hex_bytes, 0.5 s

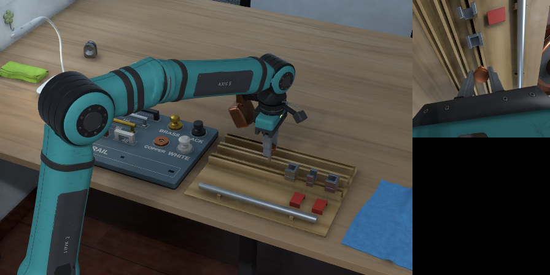R 151 1075 1456, 0 100 0, -43 0 -90, 30. Camera 1935, -1 58 81, 100 2 0

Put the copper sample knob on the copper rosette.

2517DB737800800800FFF
